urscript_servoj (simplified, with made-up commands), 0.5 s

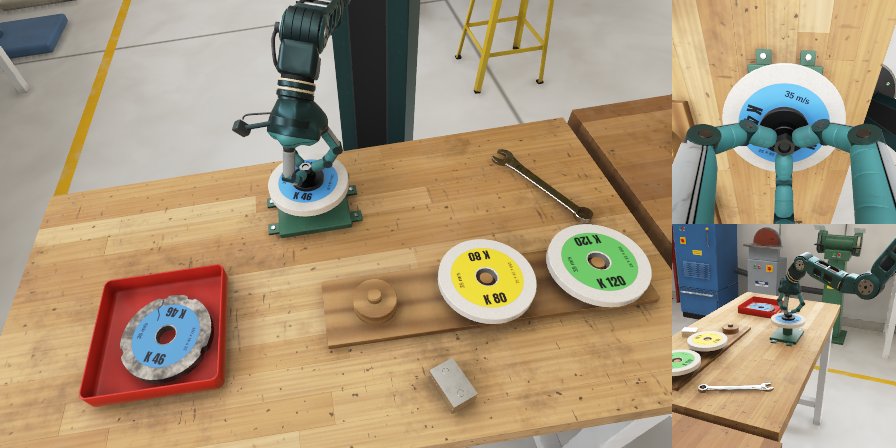R joints -18 23 83 -10 -68 -165, 559 134 108, 0 0 -100, -100 -6 0, 19, tips 0 -18 137, 16 9 137, -15 9 136. Torso joints 842. Base. Camera 1069 480 697, -55 -32 -77, -41 91 -9
servoj([-0.3079, 0.4088, 1.4537, -0.1731, -1.1846, -2.8833])
rq_move(222)
set_thumb([0.000, -0.018, 0.137])
set_index([0.016, 0.009, 0.137])
set_middle([-0.015, 0.009, 0.136])
set_torso([0.842])
set_base([0.000, 0.000, 0.0000])

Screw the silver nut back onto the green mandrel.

servoj([-0.3445, 0.4333, 1.4126, -0.3517, -1.2459, -2.5991])
rq_move(254)
set_thumb([0.000, -0.011, 0.132])
set_index([0.007, 0.004, 0.131])
set_middle([-0.007, 0.003, 0.130])
set_base([0.000, 0.000, 0.0001])
